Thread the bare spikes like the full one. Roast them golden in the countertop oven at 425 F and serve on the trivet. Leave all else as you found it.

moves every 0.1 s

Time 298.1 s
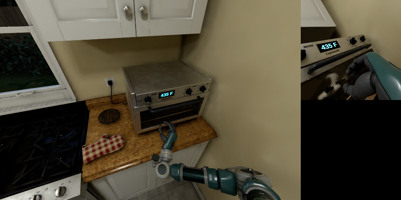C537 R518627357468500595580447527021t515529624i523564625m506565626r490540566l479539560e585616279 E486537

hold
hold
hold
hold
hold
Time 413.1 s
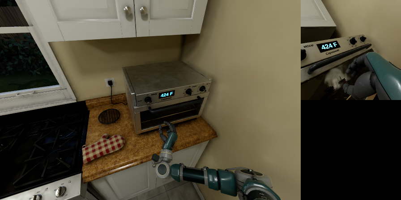C537 R518628357468500595580447528021t515529625i524565625m506564625r490540566l479539559e585617278 E486537

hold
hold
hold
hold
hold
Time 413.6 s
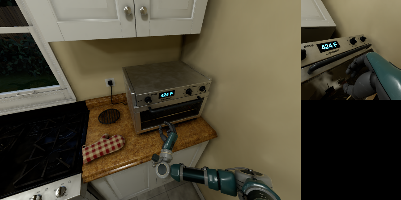C537 R518628357468500595580447528021t515529625i524565625m506564625r490540566l479539559e585617278 E486537

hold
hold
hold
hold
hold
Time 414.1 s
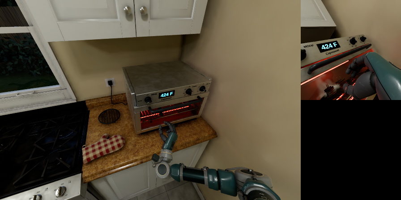C537 R518628357468500595580447528021t515529625i524565625m506564625r490540566l479539559e585617278 E486537

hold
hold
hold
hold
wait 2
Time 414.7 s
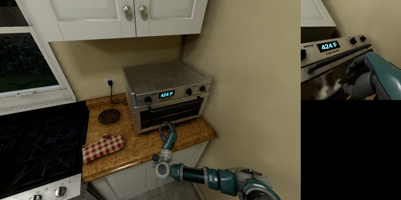C537 R518628357468500595580447528021t515529625i524565625m506564625r490540566l479539559e585617278 E486537

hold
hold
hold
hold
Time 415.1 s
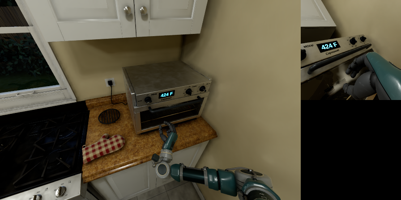C537 R518628357468500595580447528021t515529625i524565625m506564625r490540566l479539559e585617278 E486537

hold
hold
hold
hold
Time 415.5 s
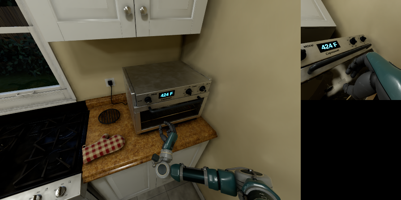C537 R518628357468500595580447528021t515529625i524565625m506564625r490540566l479539559e585617278 E486537

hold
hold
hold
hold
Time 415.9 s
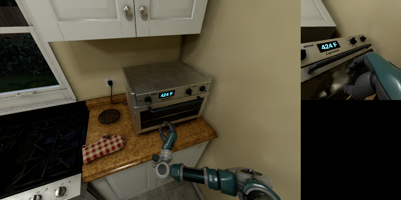C537 R518628357468500595580447528021t515529625i524565625m506564625r490540566l479539559e585617278 E486537

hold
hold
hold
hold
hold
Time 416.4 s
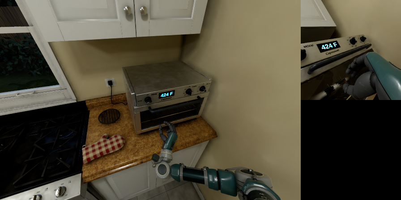C537 R518628357468500595580447528021t515529625i524565625m506564625r490540566l479539559e585617278 E486537

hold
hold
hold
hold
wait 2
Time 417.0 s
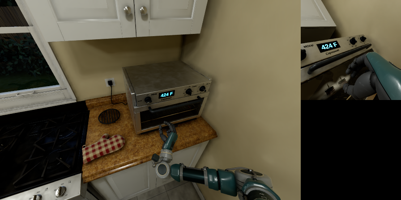C537 R518628357468500595580447528021t515529625i524565625m506564625r490540566l479539559e585617278 E486537

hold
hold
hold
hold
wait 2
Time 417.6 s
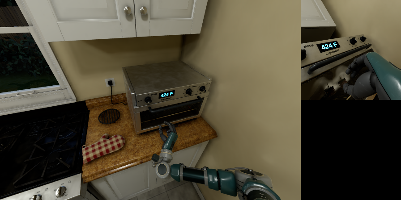C537 R518628357468500595580447528021t515529625i524565625m506564625r490540566l479539559e585617278 E486537

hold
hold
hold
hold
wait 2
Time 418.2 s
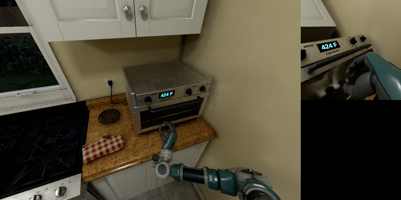C537 R518628357468500595580447528021t515529625i524565625m506564625r490540566l479539559e585617278 E486537

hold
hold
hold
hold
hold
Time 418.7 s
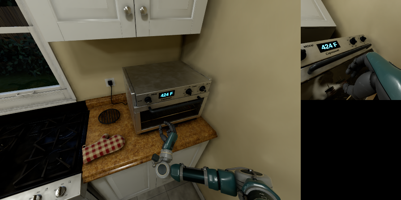C537 R518628357468500595580447528021t515529625i524565625m506564625r490540566l479539559e585617278 E486537

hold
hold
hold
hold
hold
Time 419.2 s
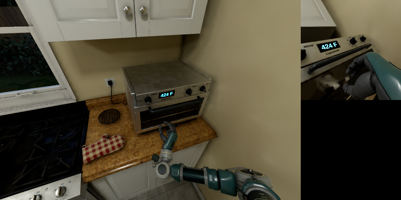C537 R518628357468500595580447528021t515529625i524565625m506564625r490540566l479539559e585617278 E486537

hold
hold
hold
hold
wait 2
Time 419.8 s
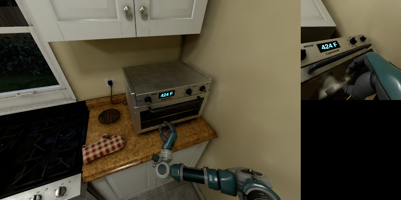C537 R518628357468500595580447528021t515529625i524565625m506564625r490540566l479539559e585617278 E486537

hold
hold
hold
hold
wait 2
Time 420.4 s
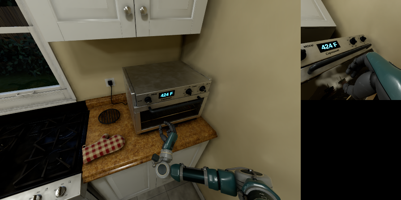C537 R518628357468500595580447528021t515529625i524565625m506564625r490540566l479539559e585617278 E486537

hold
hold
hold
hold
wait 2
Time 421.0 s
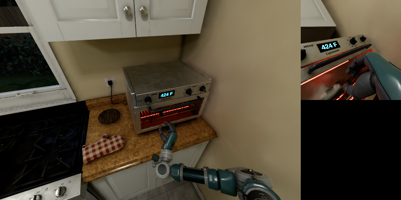C537 R518628357468500595580447528021t515529625i524565625m506564625r490540566l479539559e585617278 E486537

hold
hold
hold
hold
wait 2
